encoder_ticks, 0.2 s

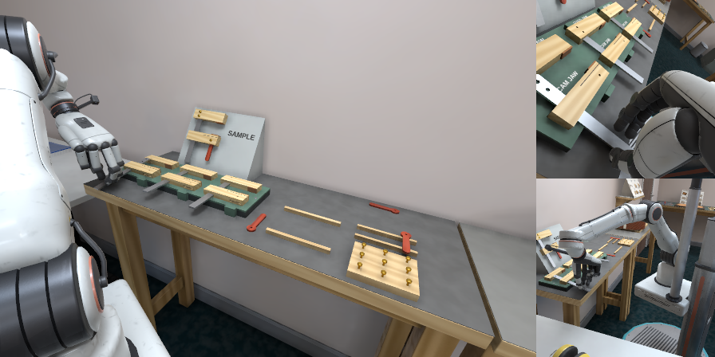R joints -79 37 70 -68 133 100, 255 519 36, 1 0 -100, 35 -94 0, 25, tips 21 43 176, 33 90 178, 9 89 178, -14 57 92, -30 55 81. Torso joints 388. Base. Camera 95 -330 392, 65 63 -42, 72 -69 6
1153,2464,2846,1271,3556,3183,25,21,43,176,33,90,178,9,89,178,-14,57,92,-30,55,81,388,0,0,2048

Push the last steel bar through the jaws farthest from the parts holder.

1154,2467,2843,1269,3561,3177,25,21,43,176,33,90,178,9,89,178,-14,58,93,-30,55,83,388,0,0,2048
